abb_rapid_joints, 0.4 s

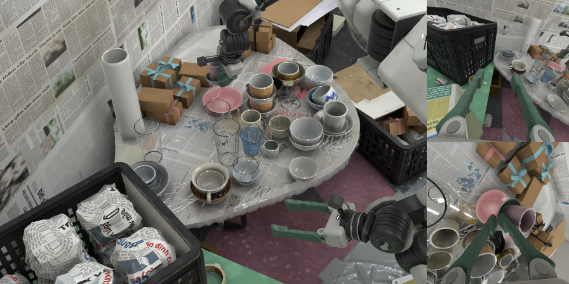R joints 138 100 -116 97 -61 -28 -100, 400 -819 142, 3 -42 -90, 9 -90 43, 4. L joints 66 10 -89 121 46 -48 -2, 487 -163 234, 64 -69 -34, -73 -68 0, 67. Torso joints 47. Camera 859 556 1300, -20 -68 -71, -94 34 -6
T_ROB_R: MoveAbsJ [138.1,99.5,-116.1,96.6,-60.8,-27.8,-99.9], vmax, fine, tool0;
T_ROB_R: g_MoveTo 4.0;
T_ROB_L: MoveAbsJ [65.9,10.3,-89.1,121.2,46.4,-47.8,-1.7], vmax, fine, tool0;
T_ROB_L: g_MoveTo 66.9;
Set_torso [47.0];

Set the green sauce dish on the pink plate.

T_ROB_R: MoveAbsJ [129.9,92.8,-124.4,90.4,-44.4,-25.0,-98.5], vmax, fine, tool0;
T_ROB_R: g_MoveTo 0.0;
T_ROB_L: MoveAbsJ [65.9,10.3,-89.1,121.2,46.4,-47.8,-1.8], vmax, fine, tool0;
